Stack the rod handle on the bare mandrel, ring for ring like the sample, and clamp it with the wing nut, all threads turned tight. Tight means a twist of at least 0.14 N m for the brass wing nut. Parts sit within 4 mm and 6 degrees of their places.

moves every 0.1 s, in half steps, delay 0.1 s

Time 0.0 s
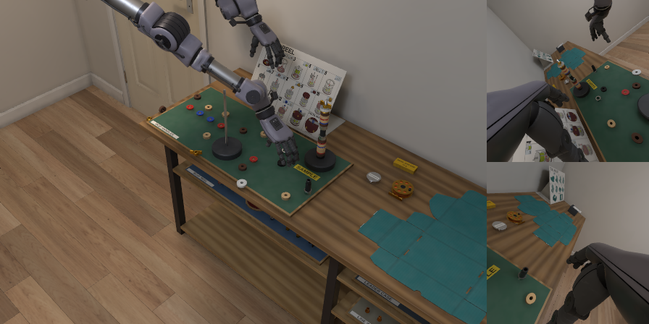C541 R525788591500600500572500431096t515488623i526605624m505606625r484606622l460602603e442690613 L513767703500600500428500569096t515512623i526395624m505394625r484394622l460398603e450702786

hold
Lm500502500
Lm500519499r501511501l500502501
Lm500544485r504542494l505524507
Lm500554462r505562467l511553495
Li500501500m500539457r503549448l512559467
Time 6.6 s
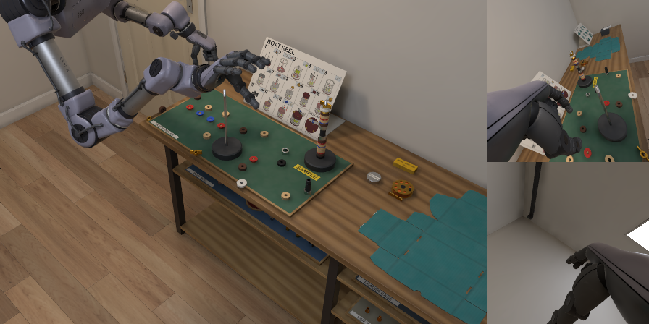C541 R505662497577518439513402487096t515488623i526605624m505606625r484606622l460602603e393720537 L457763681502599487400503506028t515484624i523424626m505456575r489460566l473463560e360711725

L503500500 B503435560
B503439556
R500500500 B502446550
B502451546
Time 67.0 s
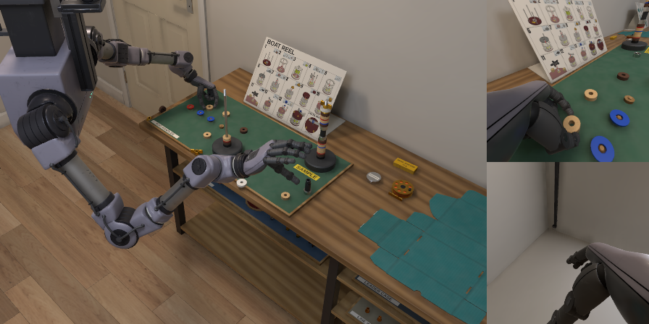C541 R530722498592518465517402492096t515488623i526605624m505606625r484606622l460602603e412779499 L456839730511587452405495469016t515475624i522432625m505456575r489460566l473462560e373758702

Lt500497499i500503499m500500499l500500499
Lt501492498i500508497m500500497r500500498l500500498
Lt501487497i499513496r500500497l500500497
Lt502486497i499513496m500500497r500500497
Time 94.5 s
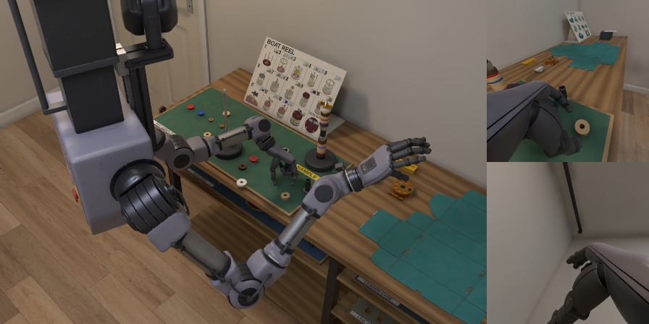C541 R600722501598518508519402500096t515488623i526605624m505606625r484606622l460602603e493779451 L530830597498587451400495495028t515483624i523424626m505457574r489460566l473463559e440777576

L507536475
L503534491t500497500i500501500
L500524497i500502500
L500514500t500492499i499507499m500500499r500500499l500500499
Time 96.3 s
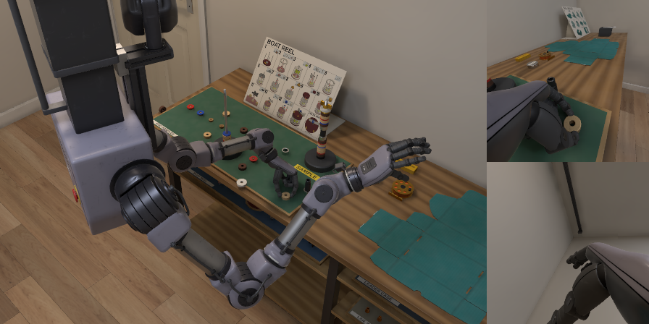C541 R600722501598518508519402500096t515488623i526605624m505606625r484606622l460602603e493779451 L531839593498587451400495495013t514473624i522434625m505457572r489459564l473463558e443776574

Lm500500497r500500497
Lt503487497m500500497r500500497l500500498
Li499513496m500500497r500500497l500500498
hold
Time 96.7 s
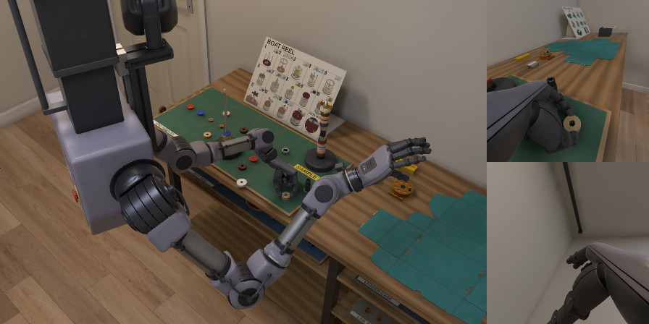C541 R600722501598518508519402500096t515488623i526605624m505606625r484606622l460602603e493779451 L531839593498587451400495495012t514473624i522434625m505457568r489459560l473463555e443776574

L500498500m500500497r500499497l500499498
L500488500
L498474501m500500497r500499498l500499498
L496452505498500501500
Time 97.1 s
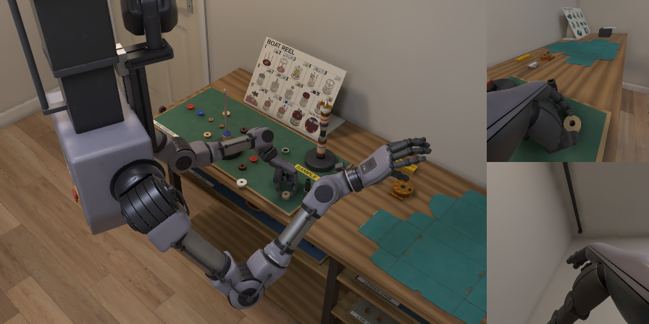C541 R600722501598518508519402500096t515488623i526605624m505606625r484606622l460602603e493779451 L531838593498587451400495495012t514473624i522434625m505457565r488458557l473462553e443776574

L494432512498498501500m500499498r500499499l500499499
L485418530500496500500
L473412548498494501500
L464412564500492503500
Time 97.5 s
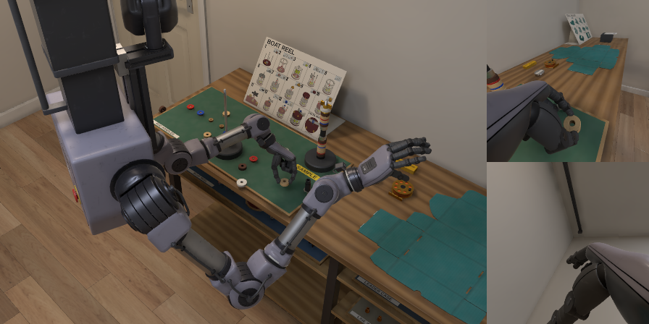C541 R600722501598518508519402500096t515488623i526605624m505606625r484606622l460602603e493779451 L529822597499587451400495493013t514473624i522434625m505456563r488457556l472461551e439778574

L460420572500490503500
L459424575498488501500
L456426577501488502500
L453428576501488502500
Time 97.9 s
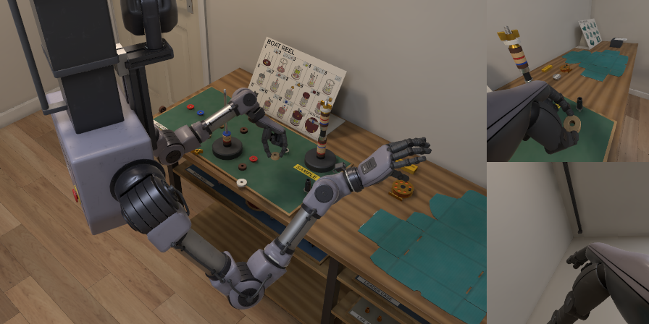C541 R600722501598518509519402500096t515488623i526605624m505606625r484606622l460602603e493779451 L520805612502587451401493485013t514473624i522434625m505456563r488457556l472461551e432778585

L453430576501486502500
L453432576500486500500
L453430579502486499500
L450432579502484499500
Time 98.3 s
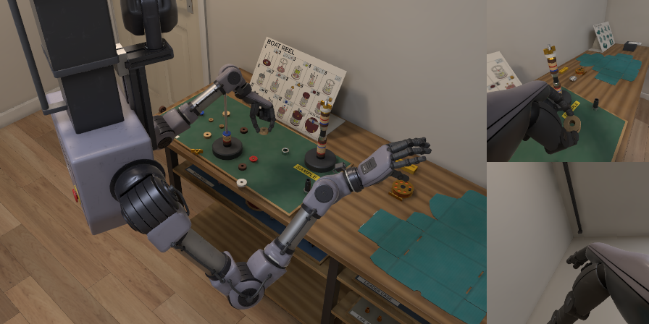C541 R600722501598518509519402500096t515488623i526605624m505606625r484606622l460602603e493779451 L510790629506588452404493474013t514473624i522434625m505456563r488457556l472461551e423774599

L451434576500484497500
L447434578500484497500
L447436578502484496500
L446436579502482496500
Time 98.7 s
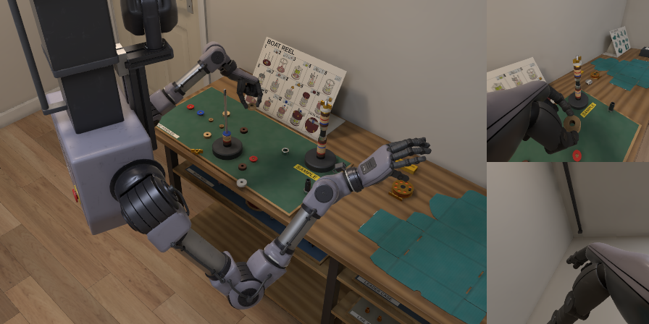C541 R600722501598518509519402500096t515488623i526605624m505606625r484606622l460602603e493779451 L500775646514588455407495463013t514473624i522434625m505456563r488457556l472461551e411765613

L442442577499482496500
L437450573499484496500
L432460570498484497500
L430478554497488500500
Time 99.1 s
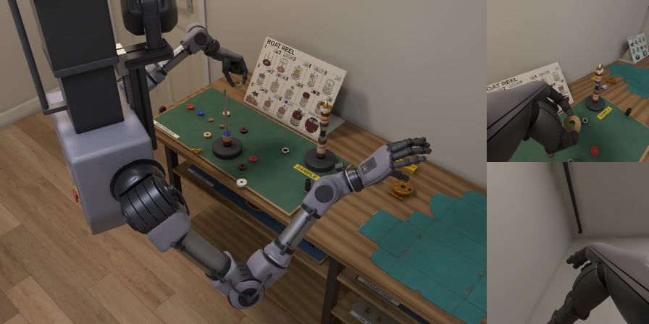C541 R600722501598518509519402500096t515488623i526605624m505606625r484606622l460602603e493779450 L487764662522588457412498452013t514473624i522434625m505456563r488457556l472461551e397753624

L433496537497490502500
L450510515498494504500
L467516498498496504500
L488514486
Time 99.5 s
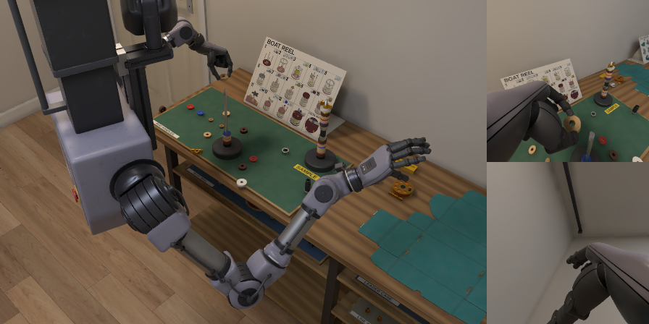C541 R600722501598519509519402500096t515488623i526605624m505606625r484606622l460602603e493779451 L475763669523587457416496446013t514473624i522434625m505456563r488457556l472461551e381742628

L500510486498500501500
L503504491
L502502496
hold
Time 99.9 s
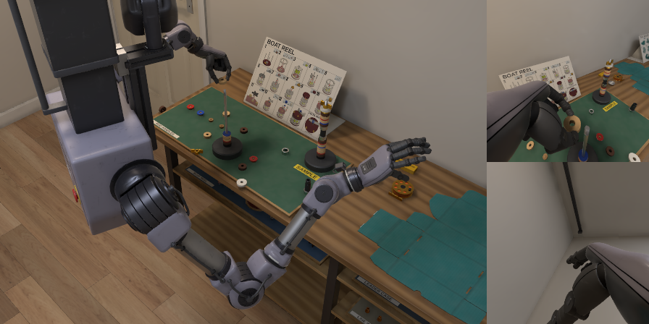C541 R600722501598518508519402500096t515488623i526605624m505606625r484606622l460602603e493779451 L474765666523587456416494446013t514473624i522434625m505456563r488457556l472461551e377741628

hold
L503502493
L506502484
L508504477500500503500
L509504474
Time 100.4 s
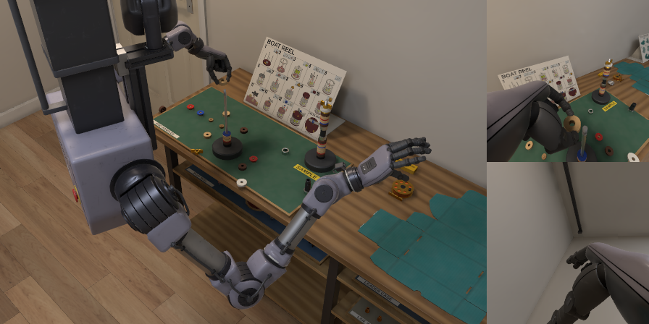C541 R600722501598518508519402500096t515488623i526605624m505606625r484606622l460602603e493779451 L475765665522587456416494446013t514473624i522434625m505456563r488457556l472461551e377741628

L508504477500500503500
L506504481
L505506489t504486497m500499500l500499499
L500506497
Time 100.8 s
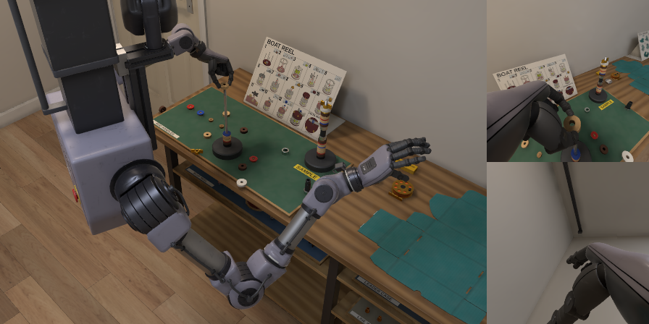C541 R600722501598518508519402500096t515488623i526605624m505606625r484606622l460602603e493779451 L477766660521587456416492446013t514473624i522434625m505456563r488457556l472461551e377743627

L500506500
L500506500
L500508500
L500510500
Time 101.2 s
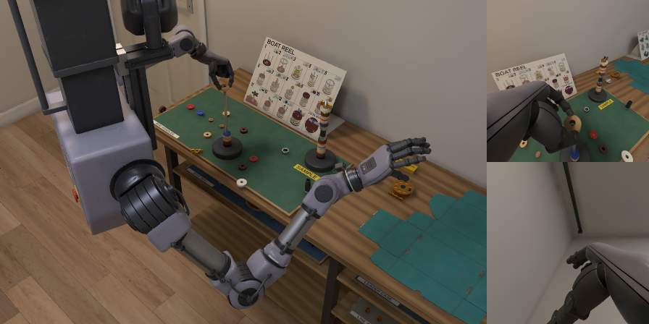C541 R600722501598518508519402500096t515488623i526605624m505606625r484606622l460602603e493779451 L477767659521587456416492446013t516473624i522434625m505455563r488457556l472460550e377743627

L500512500
L500514500
L500518500
L500522500
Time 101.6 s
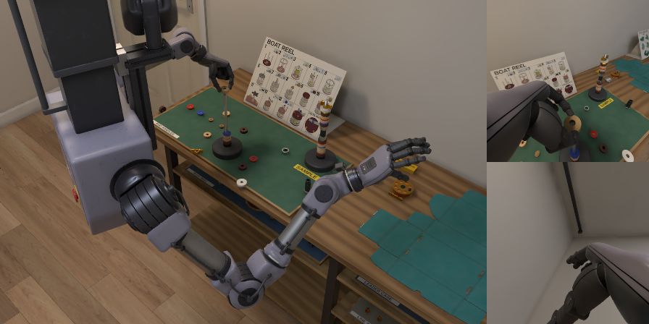C541 R600722501598518508519402500096t515488623i526605624m505606625r484606622l460602603e493779451 L477770659521587456416492446013t516473624i522434625m505455563r488457556l472460550e377745626

L500530500
L500540500
L502552499t501486496
L500560500
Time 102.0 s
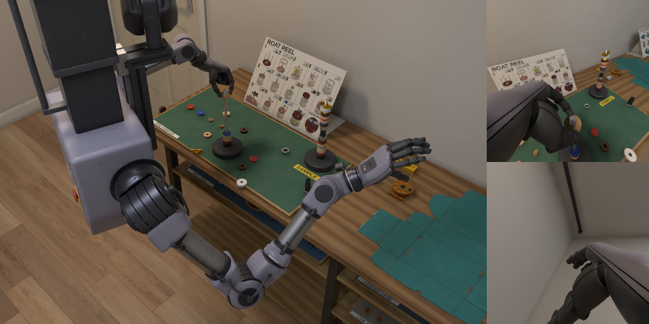C541 R600722501598518508519402500096t515488623i526605624m505606625r484606622l460602603e493779451 L477776659521587456416492446013t516473624i522434625m505455563r488457556l472460550e377748625

L500568500
L500576500
L502578499
L500578500
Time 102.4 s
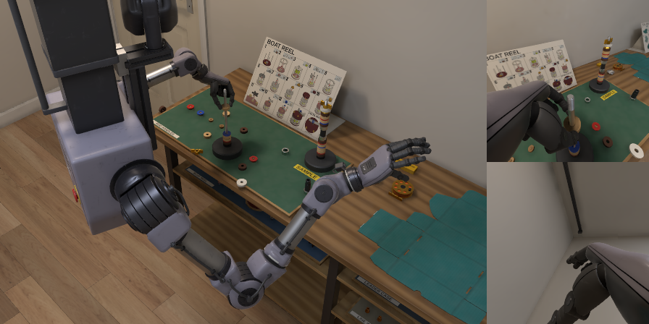C541 R600722501598518508519402500096t515488623i526605624m505606625r484606622l460602603e493779451 L477791659521587455416492446013t514473624i522434625m505455563r488457556l472460550e380756620

L500578500
L500574500
L500562500
L500550500
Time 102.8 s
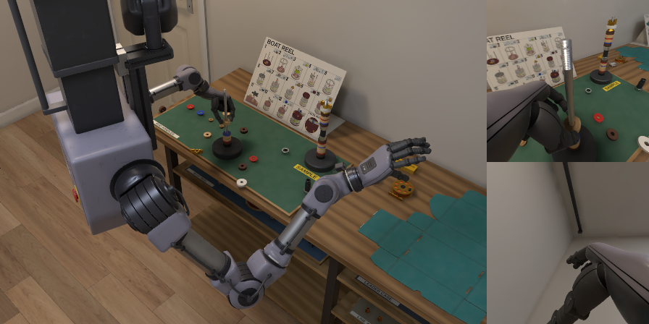C541 R600722501598518508519402500096t515488623i526605624m505606625r484606622l460602603e493779451 L477807659521587455416492446013t514473624i522434625m505455563r488457556l472460550e384764615

L500534500
L500526500
L500518500
L500510500
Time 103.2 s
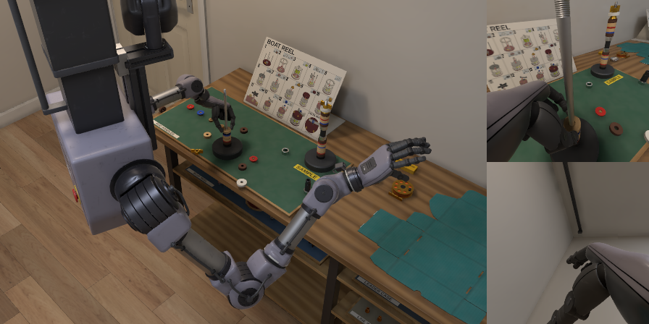C541 R600722501598518508519402500096t515488623i526605624m505606625r484606622l460602603e493779451 L477816659521587456416492446013t514473624i522434625m505455563r488457556l472460550e387768612

L500506500
Lt504487496
L500502500
hold
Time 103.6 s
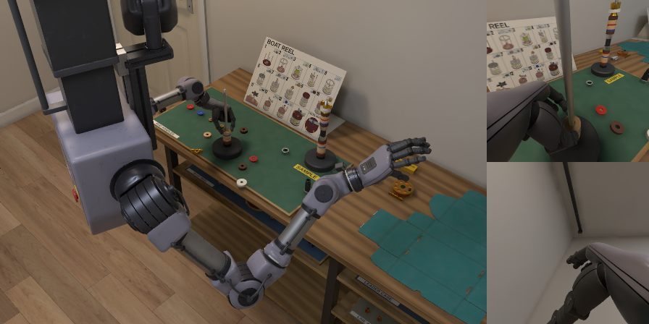C541 R600722501598518508519402500096t515488623i526605624m505606625r484606622l460602603e493779451 L477818659521587456416492446013t514473624i522434625m505455563r488457556l472460550e387768611

hold
Lt502490498i499510498
Lt501496499i500503499
Lt500501500i500499500
hold
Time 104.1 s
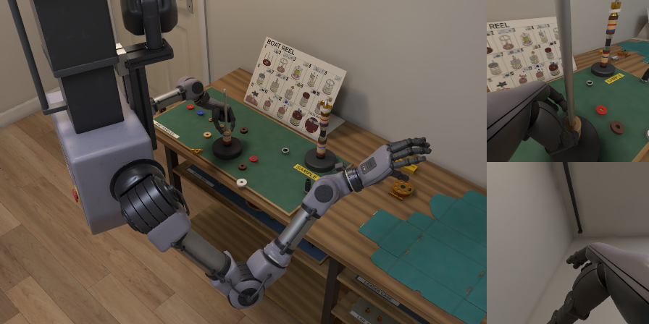C541 R600722501598518508519402500096t515488623i526605624m505606625r484606622l460602603e493779451 L477818659521587456416492446014t515474624i522434625m505455563r488457556l472460550e387768612

Lt500501500i500499500
hold
Lt500503500i500497500
hold
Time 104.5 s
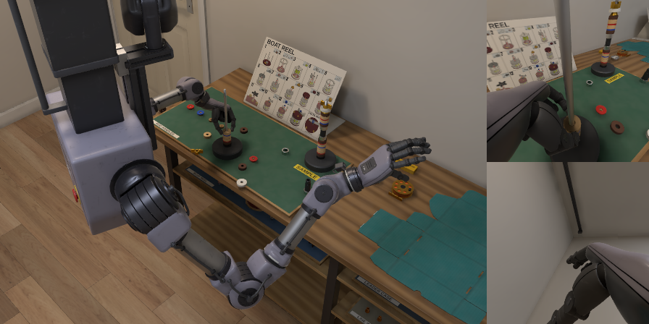C541 R600722501598518508519402500096t515488623i526605624m505606625r484606622l460602603e493779451 L477818659521587456416492446017t515475624i522432625m505455563r488457556l472460550e387768611

Lm500501502r500501501l500501501
Lt500502500i500499500m500501505r500501505l500501504
L500500503t500502500i500498500m500500506r500502506l500501504
L495498511t500505500i500494500m500500506r500502506l500501505
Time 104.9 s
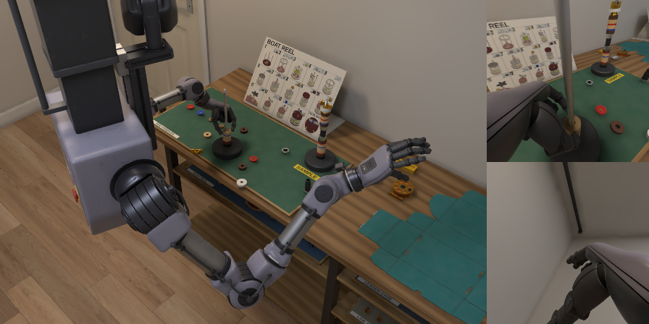C541 R600722501598518508519402500096t515488623i526605624m505606625r484606622l460602603e493779451 L477818659521587456416492446020t515478624i523429625m505456566r488459559l472461553e387768611

L489496522t500505500m500500505r500501505l500501504
L481490540m500501505l500501504
L478484552500498500500r500500502
L477484548501490502500
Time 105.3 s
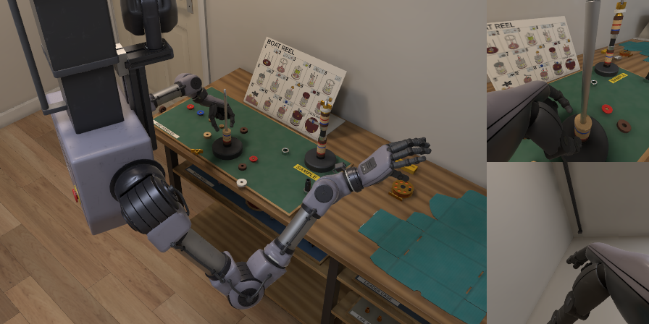C541 R600722501598518508519402500096t515488623i526605624m505606625r484606622l460602603e493779451 L474816665521587456416492446028t515483624i523424625m505456573r489460565l473462558e388766614

L480488534503480505500
L481496515506472505500
L484496501511466505500
L485496489512464504500
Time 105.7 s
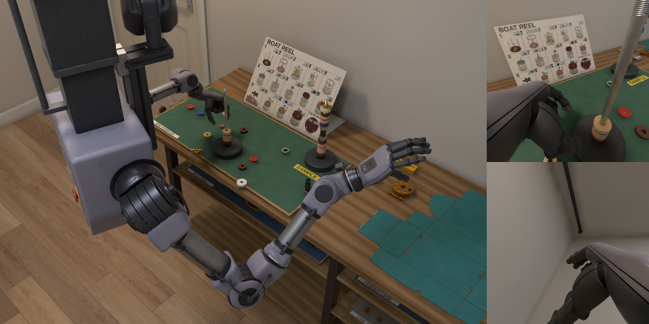C541 R600722501598518508519402500096t515488623i526605624m505606625r484606622l460602603e493779451 L470814672525589462426492433028t515483624i523424625m505456574r489460566l473462559e385763616

L485496479514464502500
L487496468514466500500
L487496458517466496500
L486496451517466493500
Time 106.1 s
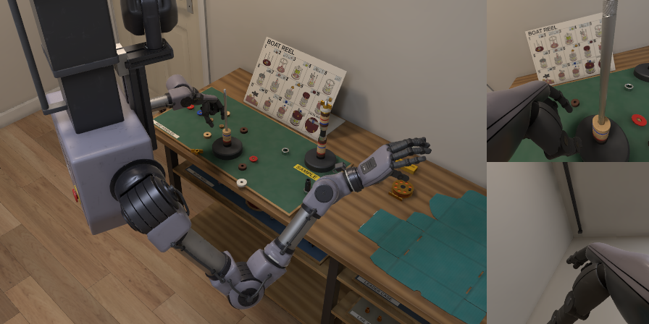C541 R600722501598518509519402500096t515488623i526605624m505606625r484606622l460602603e493779451 L467813668531593480447499415028t515483624i523423625m505456574r489460566l473462559e373766610

L488498448519468492500
L491498445518468490500
L494500443515468487500
L502504443512468486500
